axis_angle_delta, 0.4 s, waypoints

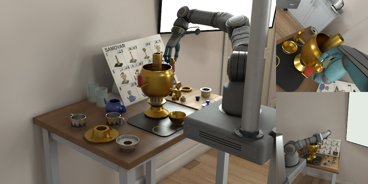R 497 -159 237, 1 1 -100, -1 100 1, 33, tips 12 17 104, 20 62 105, 5 63 105. Base. Camera -581 1220 730, 64 -68 -35, -73 -68 -1

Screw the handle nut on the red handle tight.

position: -0.1 0.2 0.0; rotation: -0.03 0.03 1.00 13.5; gripper: 3.3; thumb: 0.0 0.0 0.0; index: 0.0 -0.1 0.0
base: 0.0 0.0 0.0
